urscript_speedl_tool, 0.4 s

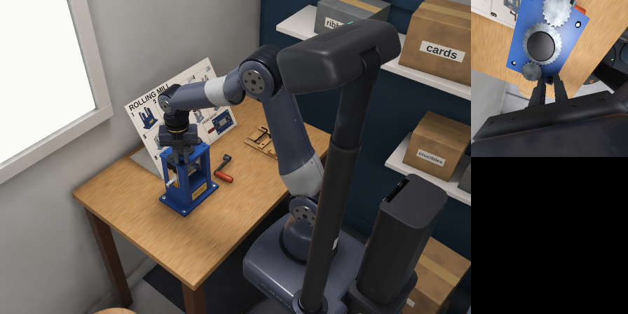R -169 940 997, 1 100 0, 100 -1 6, 19. Base. Camera 1171, 0 68 73, 100 0 0

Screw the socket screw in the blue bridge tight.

speedl(in_tool([0.000, 0.000, 0.006, -0.01, 0.01, -0.88]), a=5)
rq_move(212)
set_base([0.000, 0.000, 0.000])
